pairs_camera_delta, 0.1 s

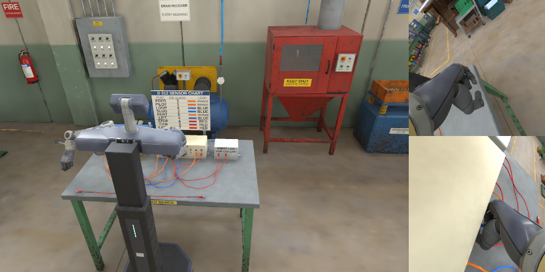R -190 152 2093, -19 82 54, 97 24 -3, 0, tips 16 36 105, 18 58 107, 7 45 63, -10 43 56, -22 42 51. L -958 232 1933, 0 86 51, 10 -51 86, 9, tips 17 -30 106, 18 -64 108, 6 -44 74, -10 -40 66, -22 -39 60. Base. Camera 1232, -3 -86 -51

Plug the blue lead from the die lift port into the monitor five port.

R: position x=-1 y=-7 z=+10 rotation rx=+0.4 ry=-0.3 rz=-0.2 grip=-1 thumb thumb_x=+3 thumb_y=+16 thumb_z=-9 index index_x=+4 index_y=-16 index_z=-11 middle middle_x=+0 middle_y=+0 middle_z=+0 ring ring_x=+0 ring_y=+0 ring_z=+0 little little_x=+1 little_y=-1 little_z=+1 | L: position x=+0 y=+0 z=+1 rotation rx=-0.1 ry=+0.0 rz=+0.0 grip=+1 thumb thumb_x=+0 thumb_y=+0 thumb_z=+0 index index_x=+0 index_y=+0 index_z=+0 middle middle_x=+0 middle_y=+0 middle_z=-1 ring ring_x=+0 ring_y=+0 ring_z=+0 little little_x=+0 little_y=+0 little_z=+0 | base forward=+0 left=+0 turn_left=+0.0
